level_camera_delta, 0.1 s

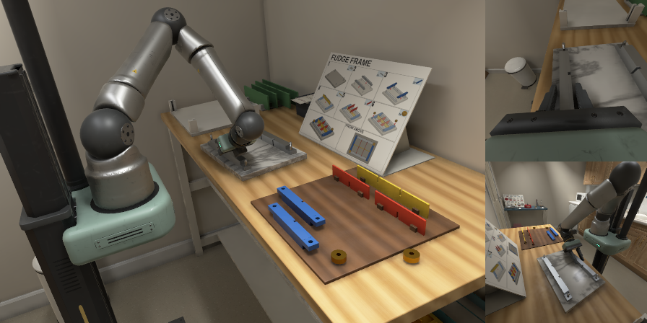R -108 471 1128, -38 57 72, 88 0 47, 36. Camera 513, -5 42 91, 99 12 0

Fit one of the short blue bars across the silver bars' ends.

R500482497499500500500
